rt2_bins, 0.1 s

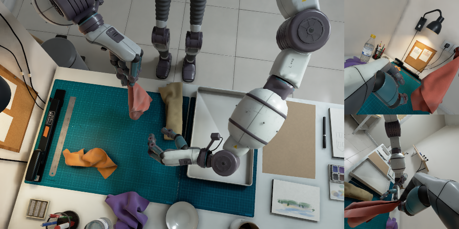R 636 -86 360, 47 4 -88, 22 96 16, 0, tips 19 50 153, 25 68 155, 9 56 78. L 740 14 146, -63 -62 -47, -66 74 -8, 28, tips 21 -34 153, 30 -82 155, 6 -82 154. Base. Camera 924 78 1038, -29 -3 -96, -14 99 1

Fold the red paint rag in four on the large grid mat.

0 127 129 130 128 128 132 255 128 128 128 128 128 128 128 128 128 128 128 128 128 128 128 195 128 128 128 128 128 128 128 128 128 128 128 128
